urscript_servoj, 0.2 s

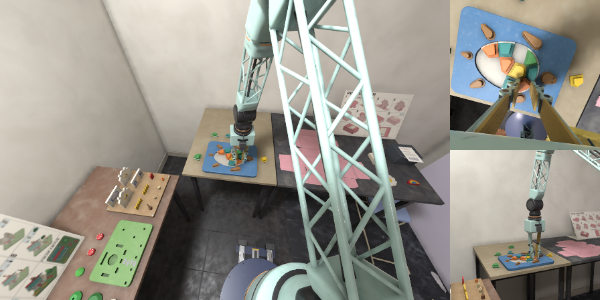R joints -19 47 120 -1 14 11, 652 214 812, 0 0 -100, 15 -99 0, 30. Torso joints 156. Base. Camera 57 221 1582, 65 9 -76, 14 -99 0
servoj([-0.3332, 0.8161, 2.0893, -0.0111, 0.2373, 0.1915])
rq_move(212)
set_torso([0.156])
set_base([0.000, 0.000, 0.0000])

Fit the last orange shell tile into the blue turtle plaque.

servoj([-0.3332, 0.8220, 2.0896, -0.0115, 0.2299, 0.1918])
rq_move(214)
set_base([0.000, 0.000, -0.0001])
